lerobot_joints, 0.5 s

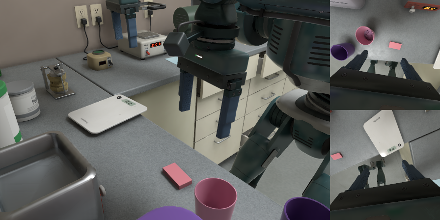R joints 135 53 -120 95 -63 97 -141, 441 -306 231, -4 1 -100, -5 -100 -1, 92. L joints 110 24 -95 92 -76 91 -112, 471 66 180, 8 0 -100, 0 -100 0, 93. Torso joints 310. Camera 734 368 410, -46 -74 -48, -85 53 -1
{"right_j1.pos": 134.7, "right_j2.pos": 53.5, "right_j3.pos": -120.1, "right_j4.pos": 95.0, "right_j5.pos": -62.6, "right_j6.pos": 97.1, "right_j7.pos": -141.1, "right_grip.pos": 84, "left_j1.pos": 109.7, "left_j2.pos": 23.9, "left_j3.pos": -94.5, "left_j4.pos": 92.4, "left_j5.pos": -76.3, "left_j6.pos": 91.0, "left_j7.pos": -111.9, "left_grip.pos": 85, "t1.pos": 310.0}

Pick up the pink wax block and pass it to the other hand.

{"right_j1.pos": 123.7, "right_j2.pos": 37.7, "right_j3.pos": -121.6, "right_j4.pos": 64.9, "right_j5.pos": -54.1, "right_j6.pos": 102.1, "right_j7.pos": -143.6, "right_grip.pos": 84, "left_j1.pos": 103.5, "left_j2.pos": 18.8, "left_j3.pos": -105.0, "left_j4.pos": 108.3, "left_j5.pos": -105.9, "left_j6.pos": 75.9, "left_j7.pos": -87.4, "left_grip.pos": 84, "t1.pos": 309.7}
